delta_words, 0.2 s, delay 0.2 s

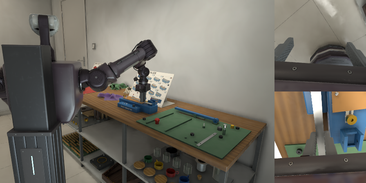R 47 372 1274, 0 100 0, 72 0 70, 15. L -631 589 1338, 0 100 0, 100 0 6, 110. Base. Camera 1237, 0 23 97, 100 -2 0

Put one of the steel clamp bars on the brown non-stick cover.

R left 46 up 9 away 86 ccw 1 close 6 L tipaway 0 B500500500
